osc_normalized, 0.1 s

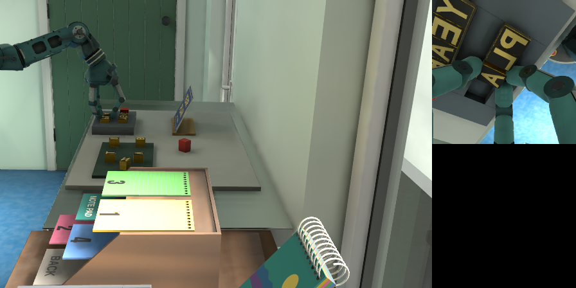R 324 286 53, 0 -1 -100, -92 -39 1, 19, tips 0 -32 153, 9 5 153, -9 5 153. Camera 1122 -1120 517, -28 90 -33, 95 31 5

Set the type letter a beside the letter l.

[0.000, 0.000, 0.000, 0.000, 0.000, 0.000, 0.94, 0.000, 0.000, 0.000, 0.000, 0.000, 0.000, 0.000, 0.000, 0.000]
